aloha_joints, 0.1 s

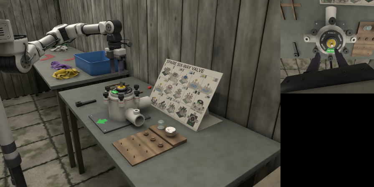R joints -37 102 80 111 75 94 98, 661 -157 1016, 0 0 -100, 11 -99 0, 47. Torso joints 638. Base. Camera 65 -1056 1310, 60 71 -37, 76 -65 -3
[-0.645, 1.788, 1.397, 1.940, 1.304, 1.648, 1.711, 0.42, 0.638, 0.000, 0.000, 0.000]

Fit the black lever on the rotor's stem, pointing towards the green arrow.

[-0.794, 1.767, 1.359, 2.051, 1.296, 1.662, 1.790, 0.45, 0.638, 0.000, 0.000, 0.000]
